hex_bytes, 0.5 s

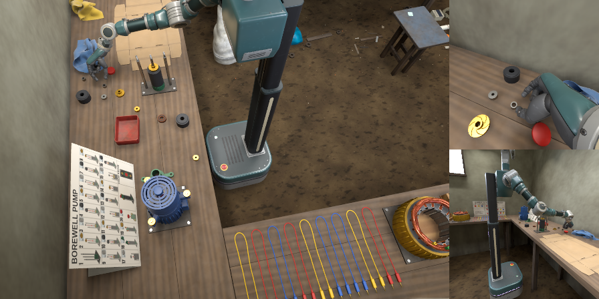R -562 1191 945, 13 87 -48, -97 0 -25, 14, tips 15 27 124, 15 67 126, 7 44 74, -10 40 66, -22 39 60. Base. Camera 2036, 2 90 43, 100 -3 0

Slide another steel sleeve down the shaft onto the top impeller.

8027BA986800800800DA4800800800800800800800800800800800800800800800800800800
